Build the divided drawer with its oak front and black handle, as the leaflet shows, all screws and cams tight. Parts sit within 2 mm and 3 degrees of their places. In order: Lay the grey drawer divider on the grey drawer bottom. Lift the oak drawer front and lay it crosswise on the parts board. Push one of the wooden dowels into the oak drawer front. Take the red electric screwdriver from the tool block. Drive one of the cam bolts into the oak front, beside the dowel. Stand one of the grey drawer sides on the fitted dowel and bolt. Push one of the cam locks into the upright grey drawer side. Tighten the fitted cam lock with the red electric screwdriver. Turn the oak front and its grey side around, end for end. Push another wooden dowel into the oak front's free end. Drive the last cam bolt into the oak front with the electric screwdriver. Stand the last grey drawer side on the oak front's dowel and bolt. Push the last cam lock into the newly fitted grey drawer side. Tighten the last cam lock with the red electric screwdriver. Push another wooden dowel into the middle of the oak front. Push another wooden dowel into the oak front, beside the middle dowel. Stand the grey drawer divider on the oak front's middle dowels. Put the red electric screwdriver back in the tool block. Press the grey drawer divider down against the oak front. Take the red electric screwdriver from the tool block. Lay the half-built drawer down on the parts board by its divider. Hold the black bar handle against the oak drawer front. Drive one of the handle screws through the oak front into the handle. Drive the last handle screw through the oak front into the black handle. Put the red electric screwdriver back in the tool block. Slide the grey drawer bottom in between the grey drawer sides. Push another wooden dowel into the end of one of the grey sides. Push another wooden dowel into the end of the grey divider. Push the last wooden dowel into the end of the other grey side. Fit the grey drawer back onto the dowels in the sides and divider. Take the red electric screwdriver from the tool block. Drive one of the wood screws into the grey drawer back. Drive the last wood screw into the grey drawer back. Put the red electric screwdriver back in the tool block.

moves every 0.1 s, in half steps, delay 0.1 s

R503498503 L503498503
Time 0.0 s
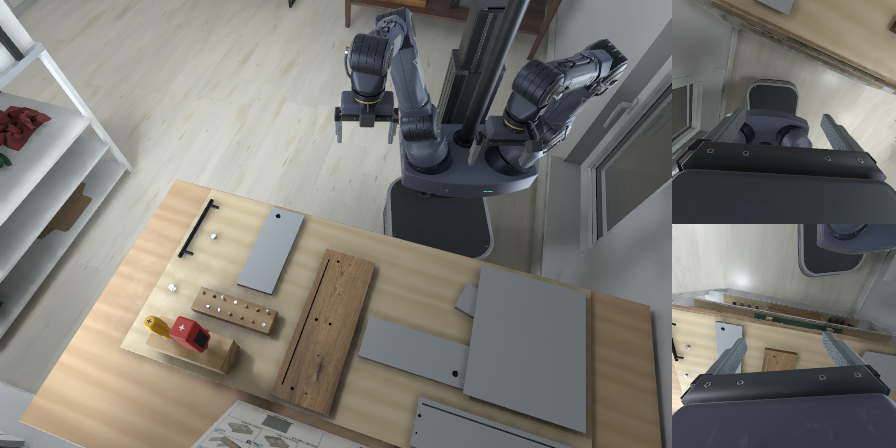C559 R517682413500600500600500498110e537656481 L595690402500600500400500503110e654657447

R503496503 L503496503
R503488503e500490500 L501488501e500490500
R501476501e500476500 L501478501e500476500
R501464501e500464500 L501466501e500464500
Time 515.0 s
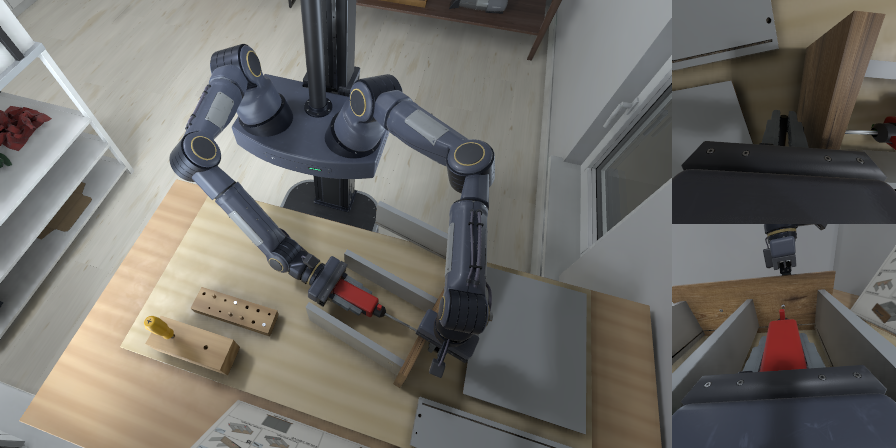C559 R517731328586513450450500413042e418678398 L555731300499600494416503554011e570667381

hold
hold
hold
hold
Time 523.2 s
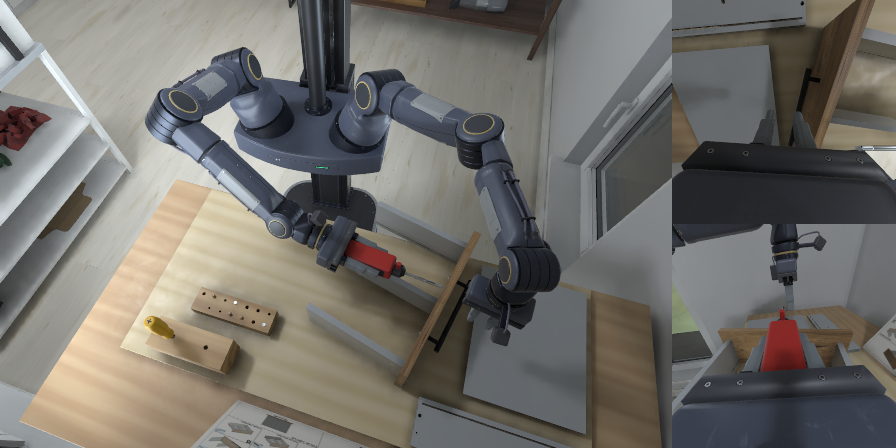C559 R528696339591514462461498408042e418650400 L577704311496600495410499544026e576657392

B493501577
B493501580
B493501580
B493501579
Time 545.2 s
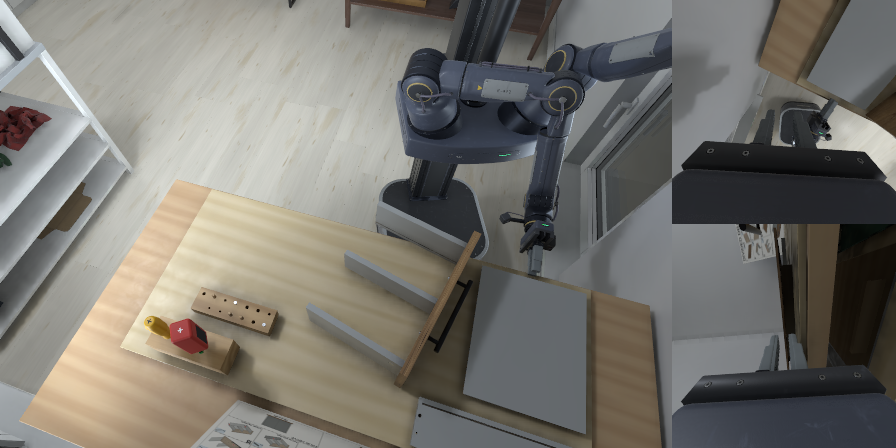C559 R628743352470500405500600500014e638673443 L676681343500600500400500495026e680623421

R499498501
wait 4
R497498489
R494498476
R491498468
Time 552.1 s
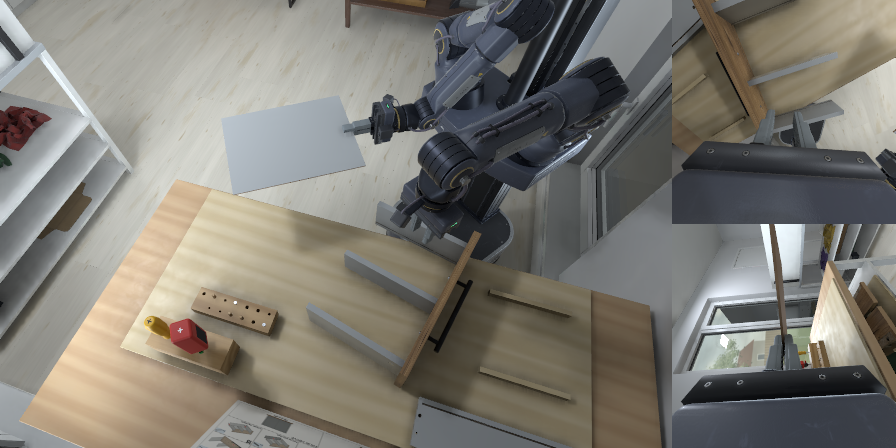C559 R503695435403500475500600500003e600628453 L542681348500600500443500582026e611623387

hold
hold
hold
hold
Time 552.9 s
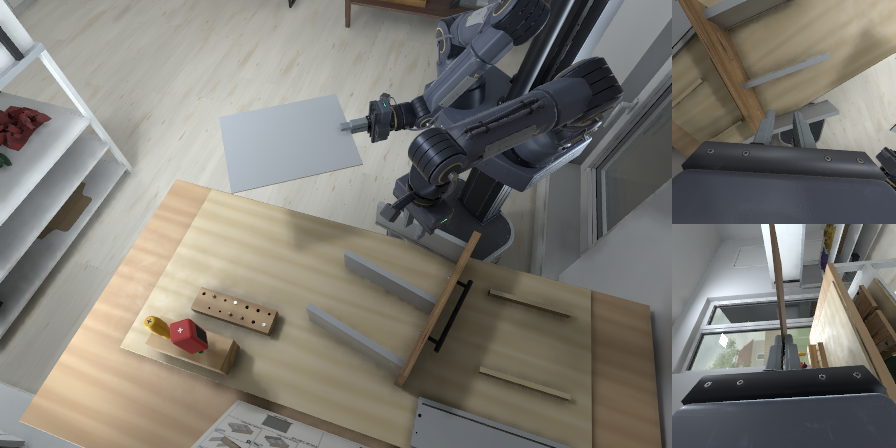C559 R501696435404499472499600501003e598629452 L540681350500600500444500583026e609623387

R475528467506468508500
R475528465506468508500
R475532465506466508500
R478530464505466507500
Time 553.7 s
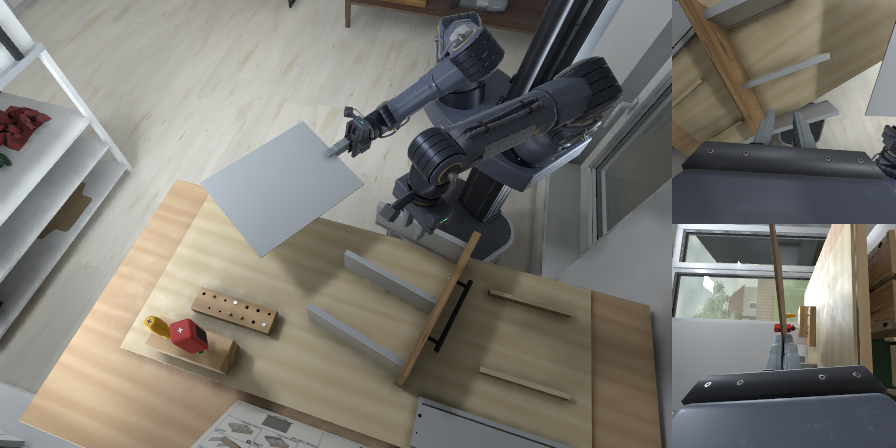C559 R492708422425499433491599509003e579645442 L539681350500600500444500583026e609623387

R487514472502476507500e578702452
R487518470502474507500e536684478 Le497504497
R488526471502474507500e494628495
R490532478503476505500e469578502
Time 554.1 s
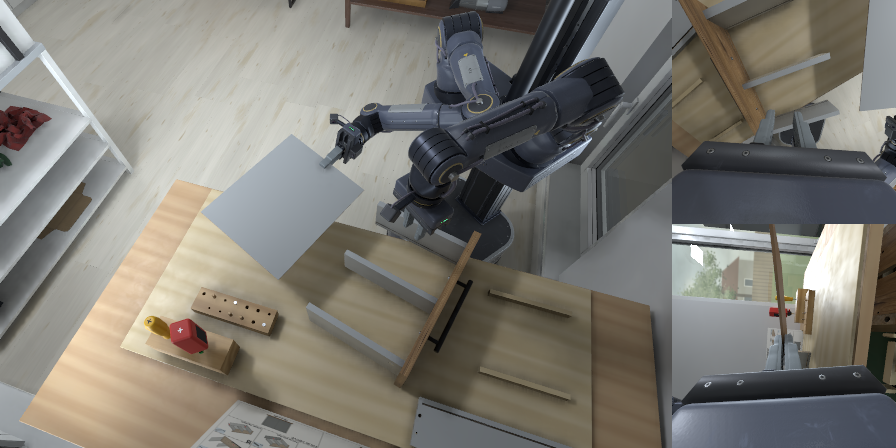C559 R489713416439500421487599510003e591681432 L540681350500600500444500583026e609623387

R498538485502484504500e470544503
R505540491500494503500e480512501
R508530494e483494501
R507518498e487486499
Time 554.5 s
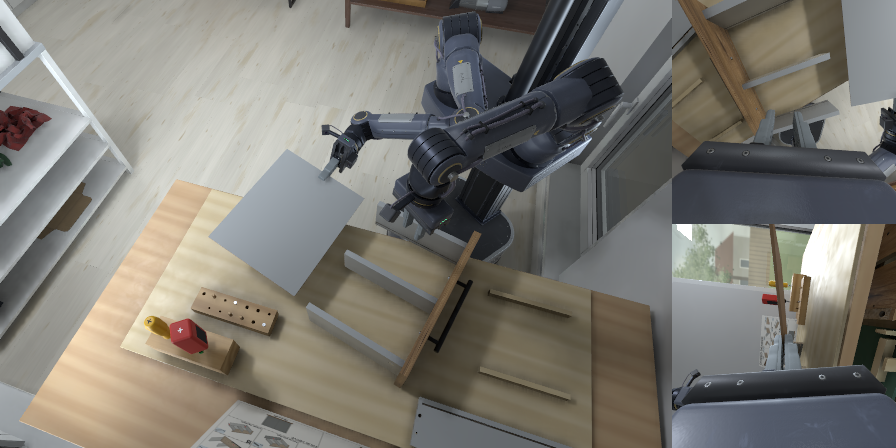C559 R489721413447501415484598511003e586692433 L540681350500600500444500583026e609623387

R504508501e489494501
Re494500500
R500498503497500500500
hold
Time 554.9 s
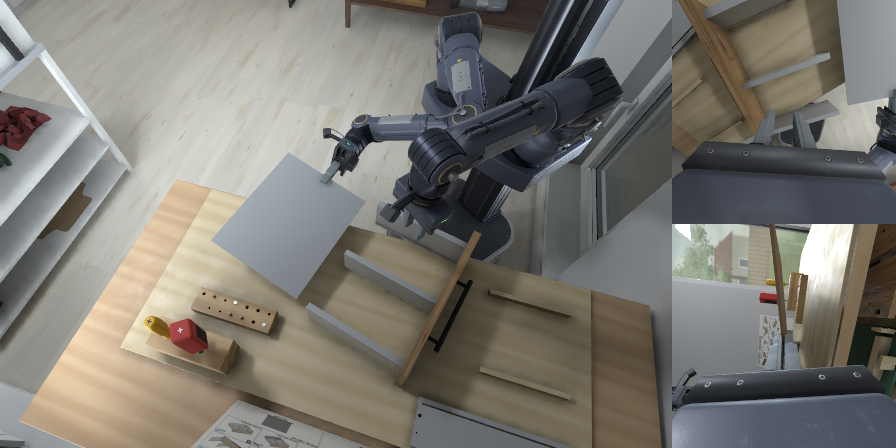C559 R489724412447501415484598511003e585690433 L540681350500600500444500583026e609623387

R500496503496500502500 L500498503500500500514
L497502503500504500500
L495508503500510500500
R501498501 L489520503500522500500
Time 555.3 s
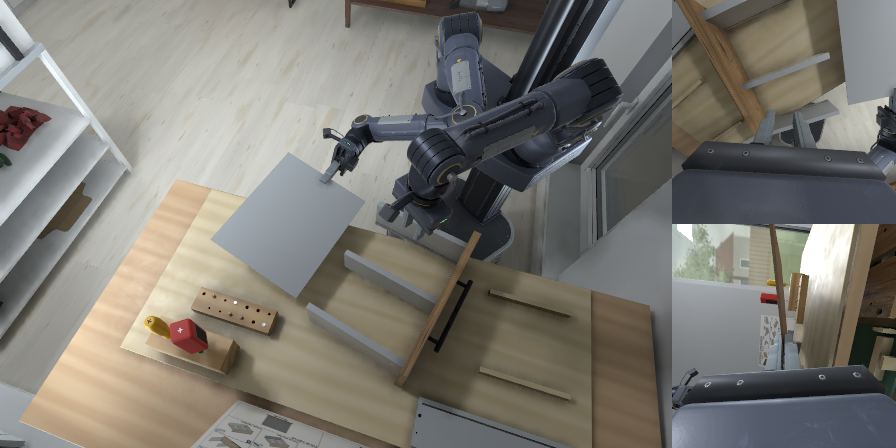C559 R489723412447500415484598510003e584690433 L539682350500600500446500584026e609623387

L482528505500530500500
L476534506499536499500
L476536506499538499500
L476536506500538500500
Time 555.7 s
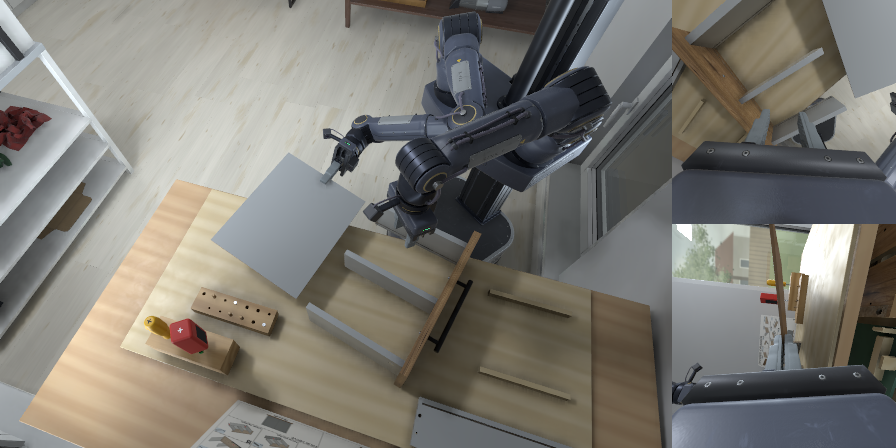C559 R489724412447500415484598510003e585690433 L535688350501600500466500594040e605626386

R500496503 L476536506500538500500
L473538506500540500500
L475536504500538500500
L478536504500538500500
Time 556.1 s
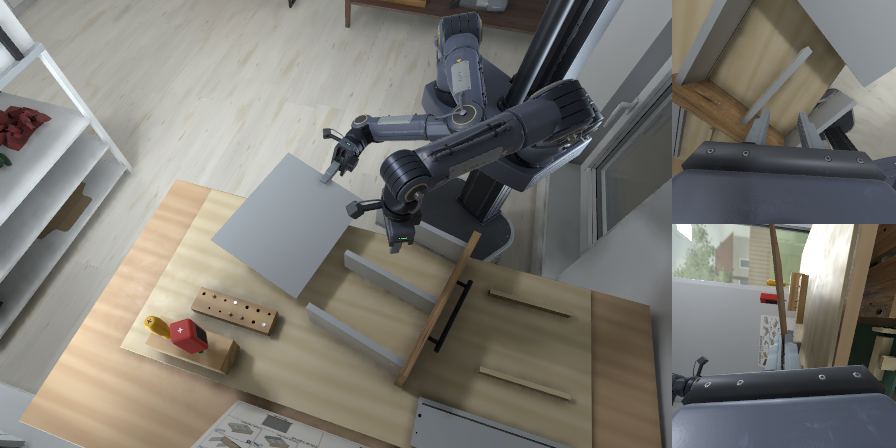C559 R489724412447500415484598510003e584690433 L529696351501600500494500600040e601631384

L476536506500538500500
L476536506500538500500
L475538504499538499500
L476536503499538499500
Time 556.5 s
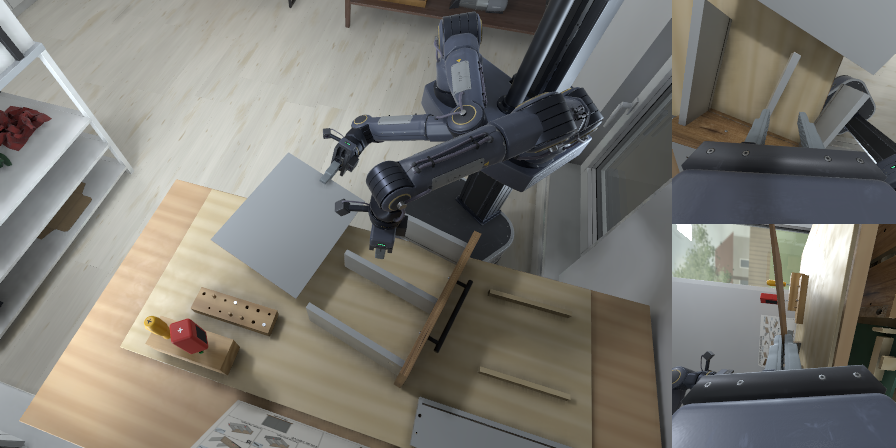C559 R489724412447500415484598510003e584690433 L524704352502600500521500598040e596637383

L475536507500538500500
L476536506500536500500
L480540504500534500500
L489546503500522500500
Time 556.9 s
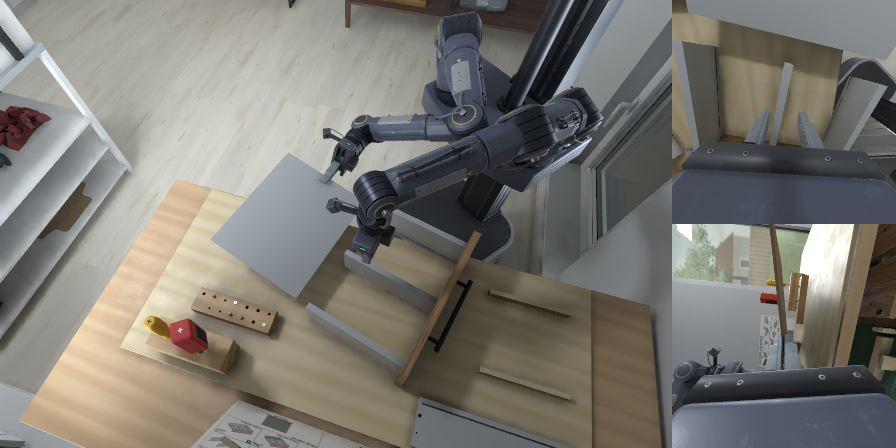C559 R489724412447500415484598510003e584690433 L519712352503600499547499588040e591644383

L496546502499510501500
L500532503
hold
hold
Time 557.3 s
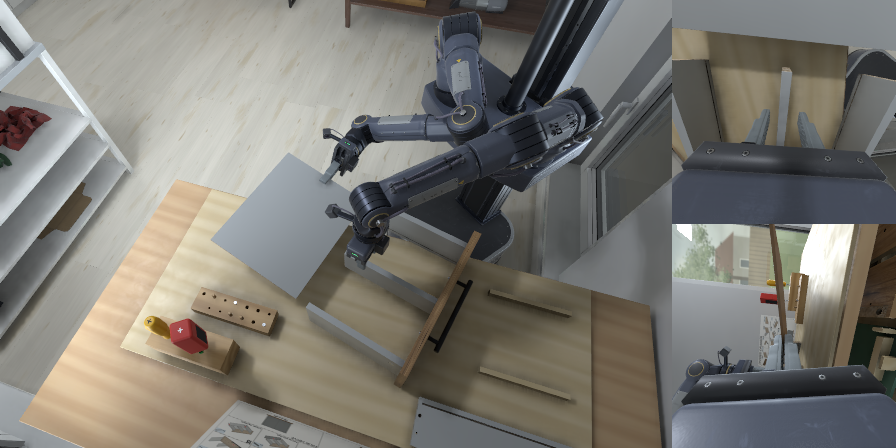C559 R489724412447500415484598510003e584690433 L518720352502600499553500585040e589648382

hold
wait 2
L499498504
L498498506
hold
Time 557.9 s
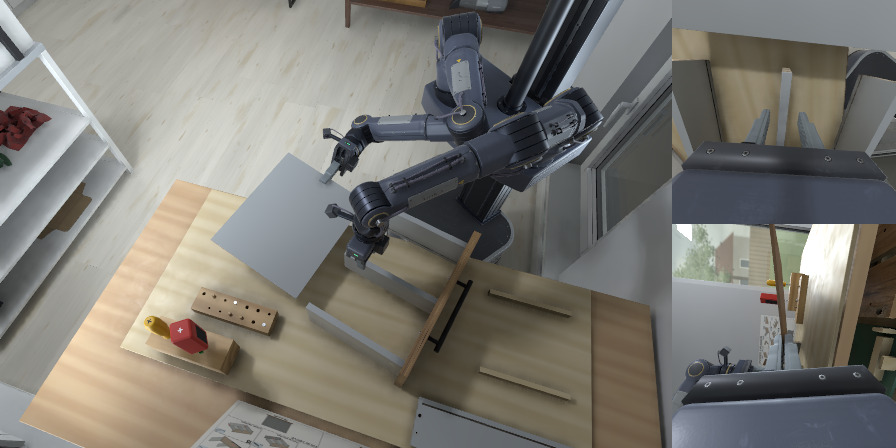C559 R489724412447500415484598510003e584690433 L517720353502600499553500585040e589648382

hold
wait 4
L504510501
L506522500
L506532500
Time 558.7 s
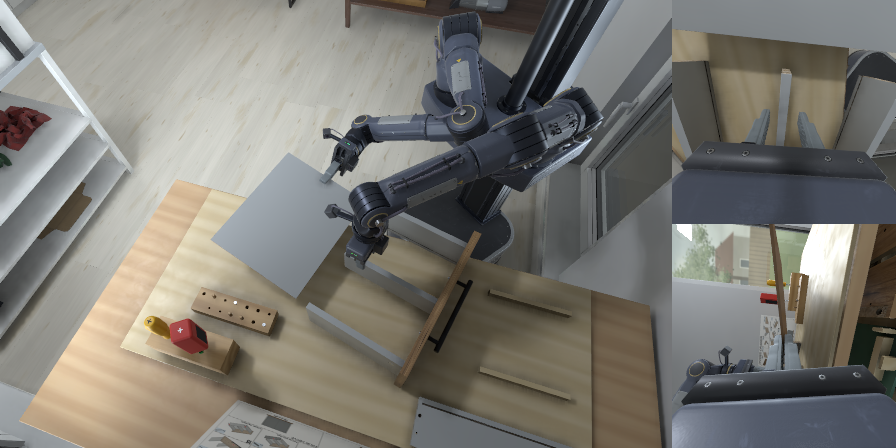C559 R489724412447500415484598510003e584690433 L518722353502600499553500585040e588649382

L506532500
L504534501
L503536503
L503540503
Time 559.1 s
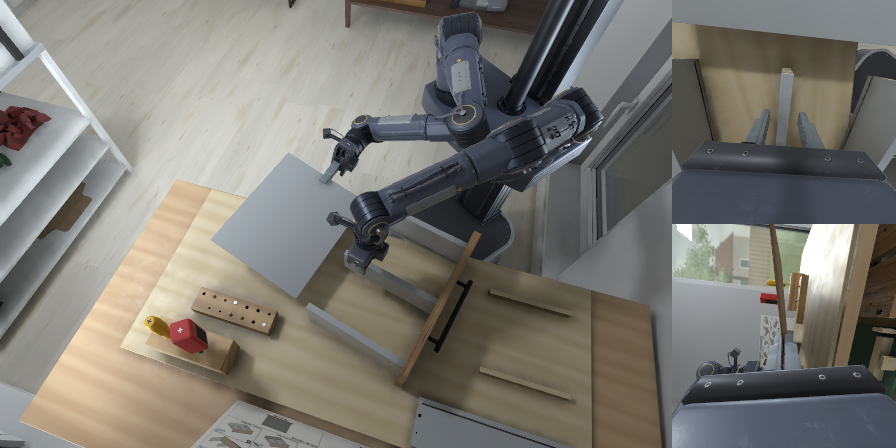C559 R489724412447500415484598510003e584690433 L518729352502600499553500585040e588651381

L501534501
L503522503
L500506503500502500500
hold
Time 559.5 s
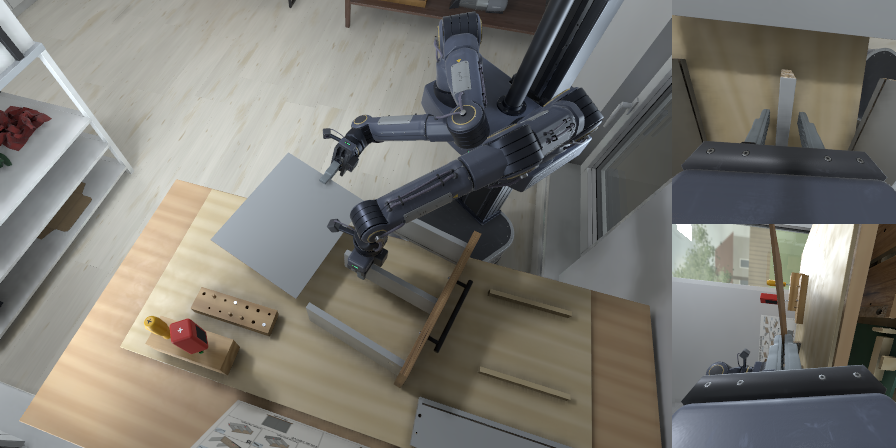C559 R489724412447500415484598510003e584690433 L518735352502600499553500585040e588654380

hold
L502498504500500500460
hold
hold
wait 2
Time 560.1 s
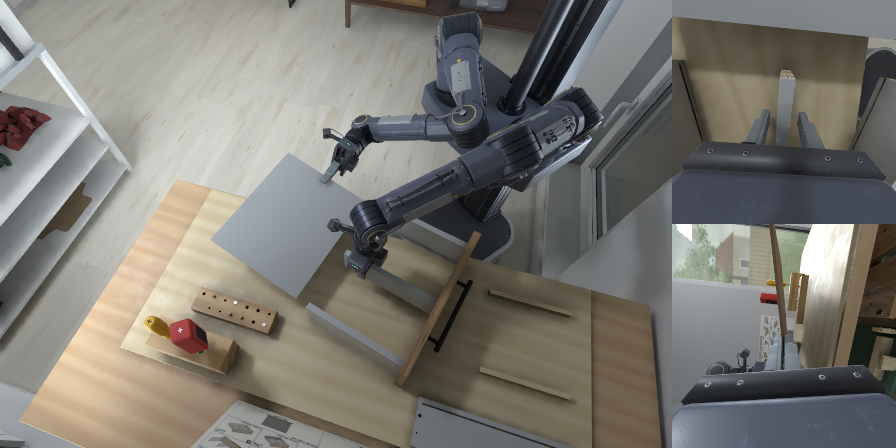C559 R489724412447500415484598510003e584690433 L518735352502600499554500584040e587654380

hold
hold
hold
hold
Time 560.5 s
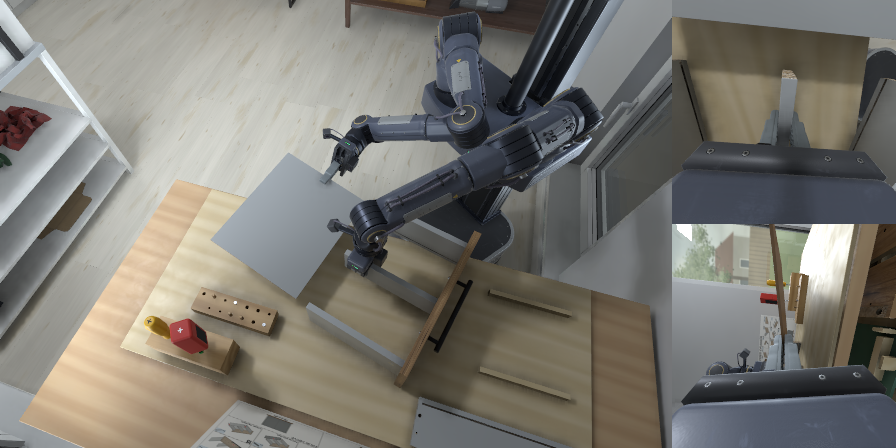C559 R489724412447500415484598510003e584690433 L518735352502600499554500584015e587654380

hold
L506490502502500504500
L507480501505500507500
L510474501506500511500
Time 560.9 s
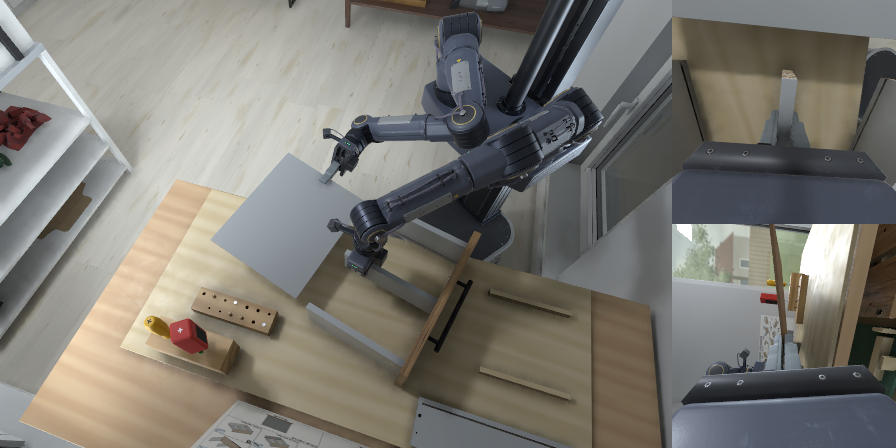C559 R489724412447500415484598510003e584690433 L518735352501600499554500584015e588653380

L511472499506500511500
L511474499506500511500
L511474499506500511500
L511476499506500511500
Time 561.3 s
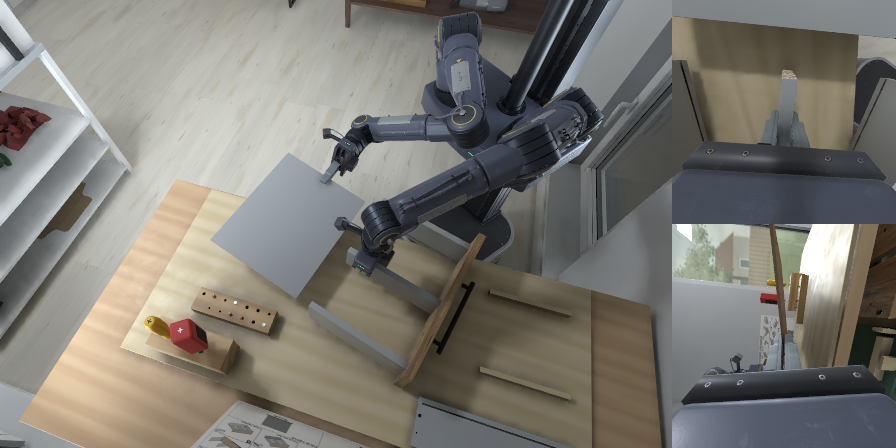C559 R489724412447500415484598510003e584690433 L519730351494600504554500584015e594649377

L511476499506500511500
L511476499506500511500
L511476499505500510500
L508484500503500505500
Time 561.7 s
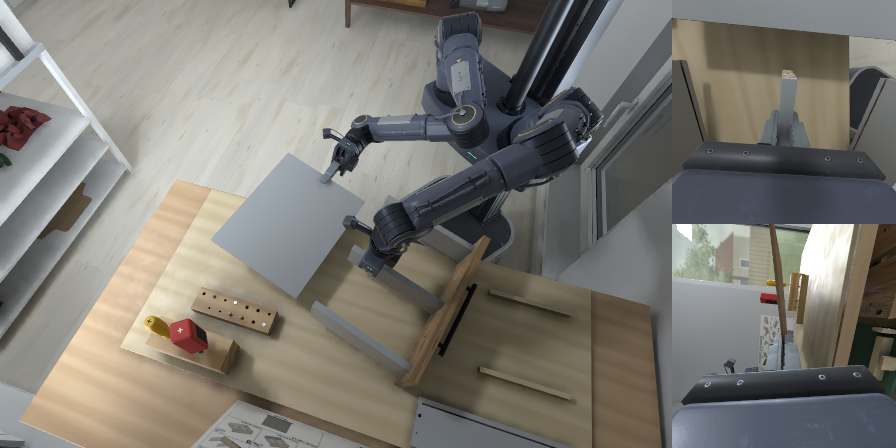C559 R489724412447500415484598510003e584690433 L521726350486599509554500584015e599645374

hold
hold
hold
hold
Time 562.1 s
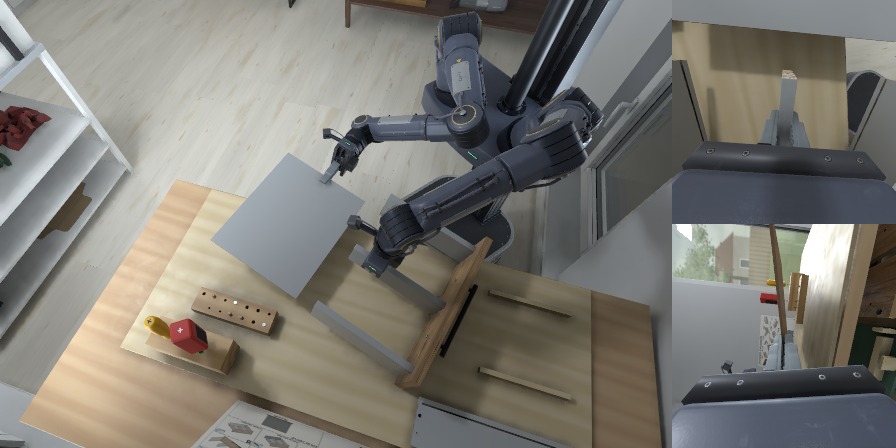C559 R489724412447500415484598510003e585690433 L522724350483598510554500584015e601644373

hold
hold
hold
R511498497497498500500
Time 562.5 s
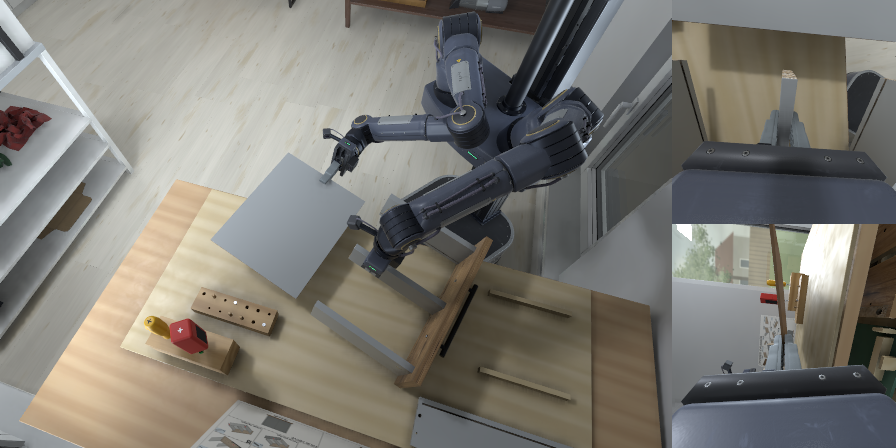C559 R489724412447500415484598510003e585690433 L522724350483598510554500584015e601644373

R521498492e510486498
R526498489497498503500e510480498
R525498487497498503500e510480498
R523498489
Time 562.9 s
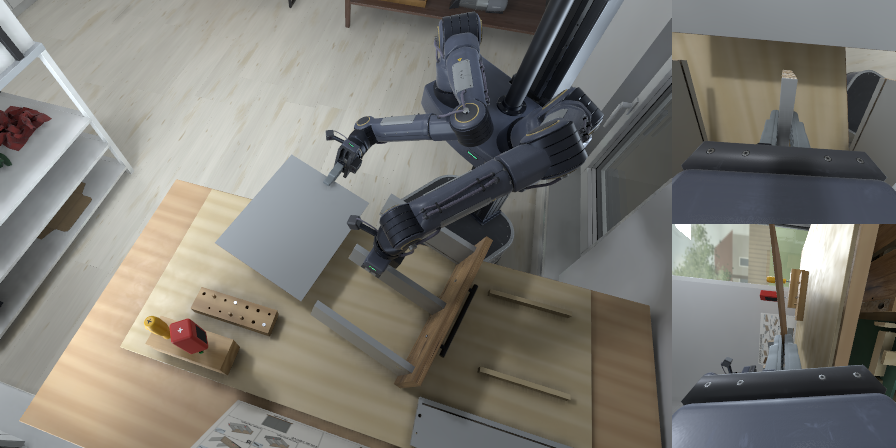C559 R492724410448500415484598510003e586687432 L522724350483598510554500584015e601644373

R523498489499496501500
R515496495
R507498501
hold
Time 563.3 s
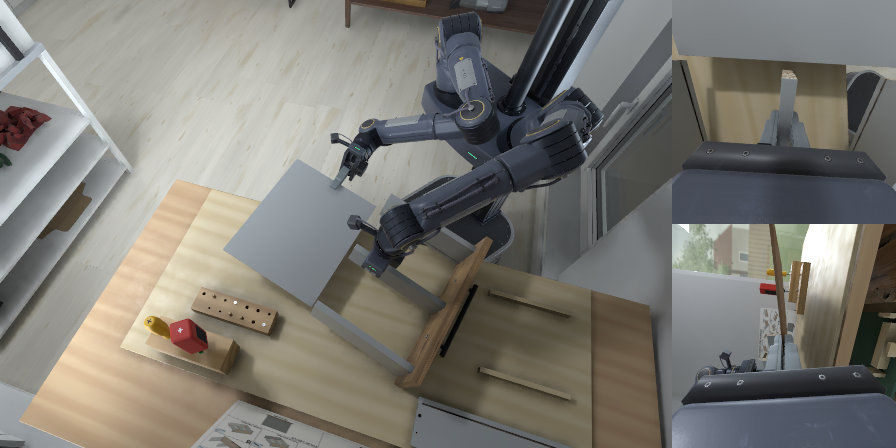C559 R496724407449501414483598510003e589685432 L522724350483598510554500584015e601645373

hold
hold
hold
hold
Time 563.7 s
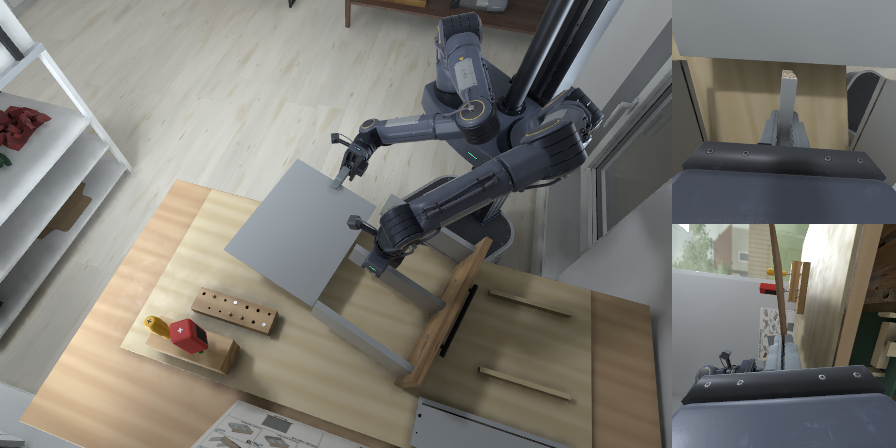C559 R496724408449501414483598510003e589685432 L522724350483598510554500584015e601645373

hold
R504496498496502502500
R508496494
R511498494
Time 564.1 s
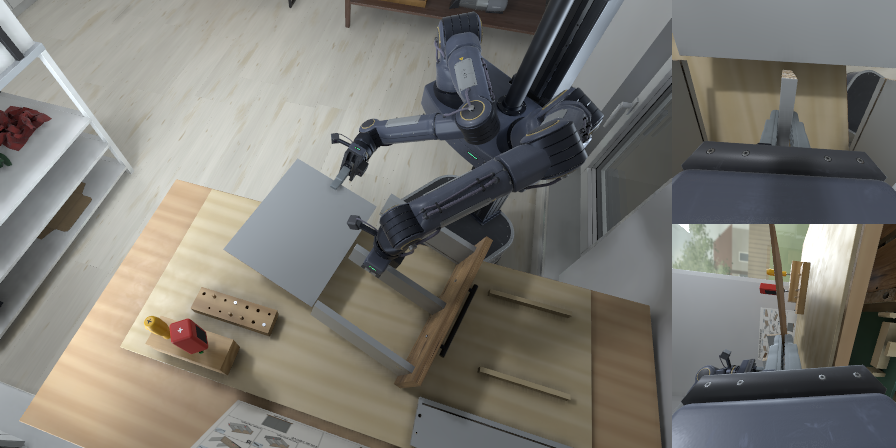C559 R497724407449500414483598510003e590685432 L522724350484598510554500584015e601645373

R508498497
hold
R501498501
R501498501
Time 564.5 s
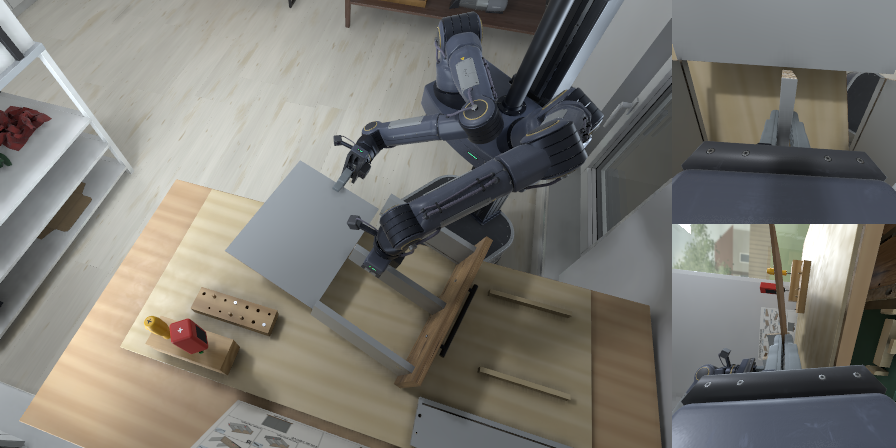C559 R498724406449500414483598510003e591685432 L522724350483598510554500584015e601645373

hold
R503496503
R503494503
R503492503
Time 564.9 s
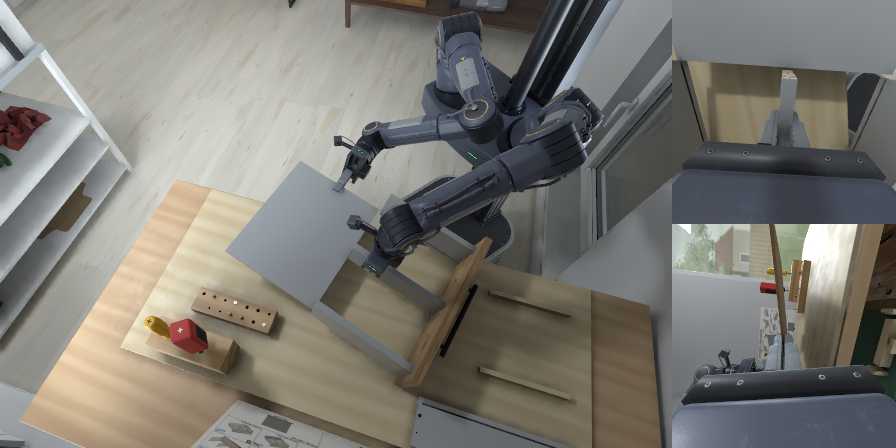C559 R498725406448500414483598510003e591685432 L522724350484598510554500584015e601645373

hold
R501496501496500502500
R501500501
R501500501
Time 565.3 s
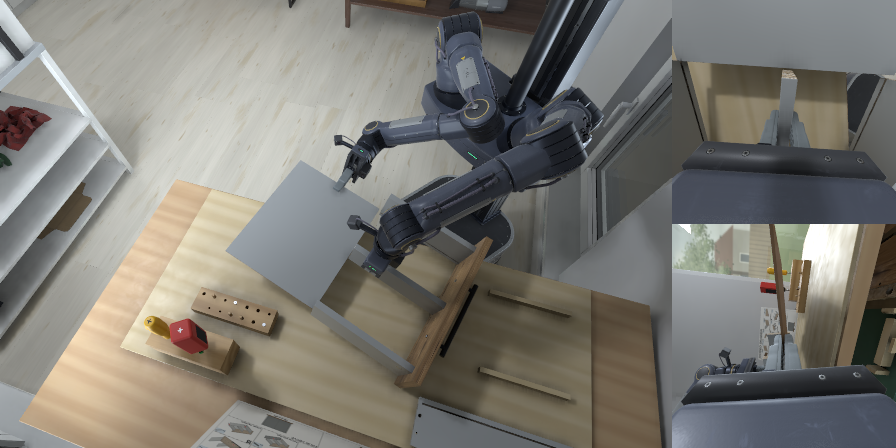C559 R498724406448500414483598510003e592684432 L522724350483598510554500584015e601645373

hold
hold
R503496503
R503494503
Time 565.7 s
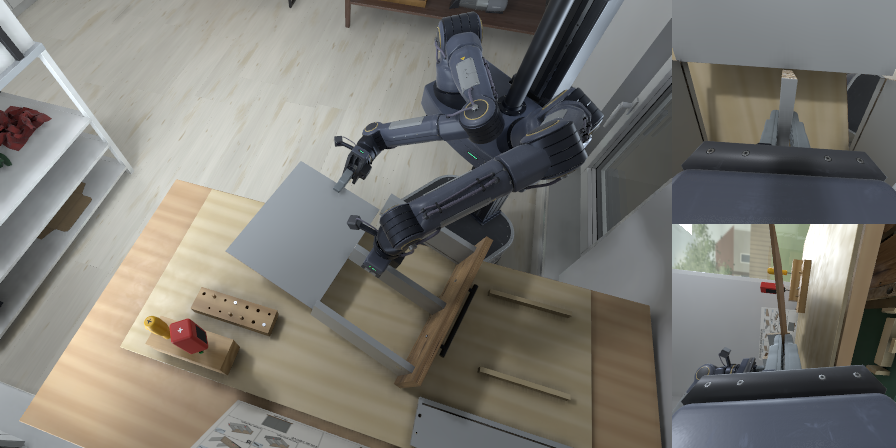C559 R498725406448499414483598509003e591685432 L522724350484598510554500584015e601645373

R503492500
R503494500
hold
R503498503
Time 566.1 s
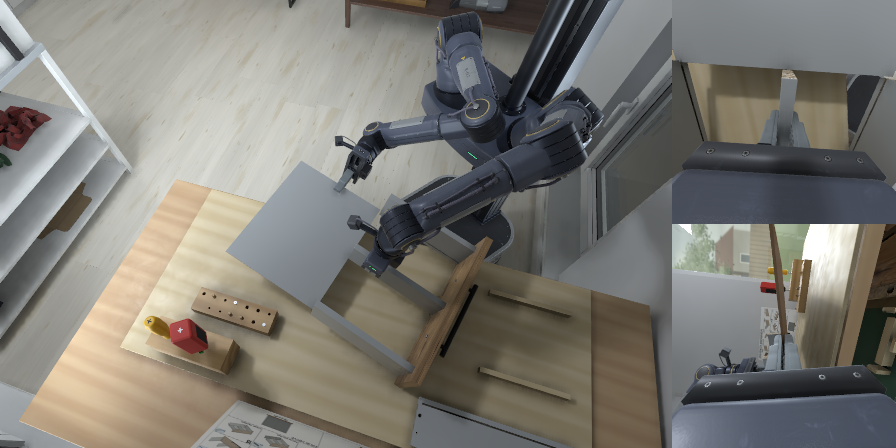C559 R499724405448500414483598510003e592684432 L522724350483598510554500584015e601645373

R503500503
hold
hold
hold
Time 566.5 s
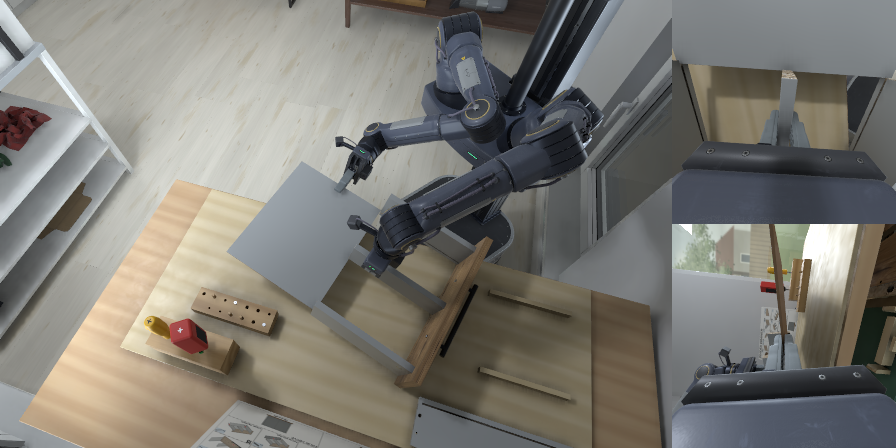C559 R499725405448499414483598509003e592684432 L522724350484598510554500584015e601645373

hold
hold
R500494503
hold
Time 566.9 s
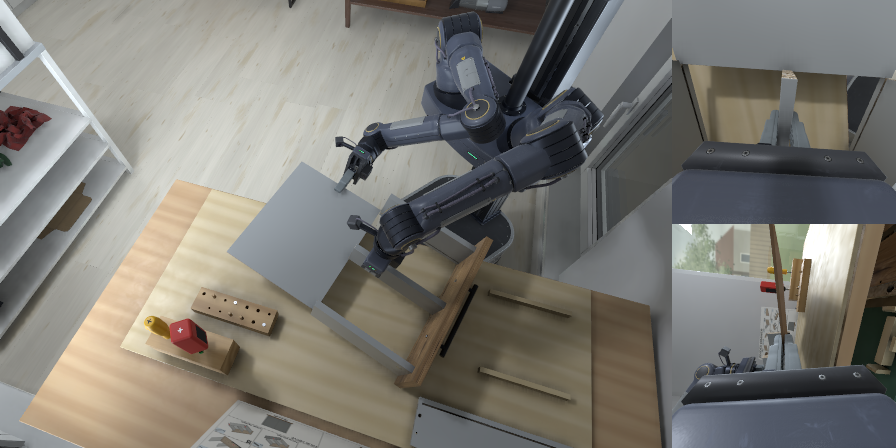C559 R499725405448499414483598509003e592684432 L522724350484598510554500584015e601645373

hold
hold
hold
hold
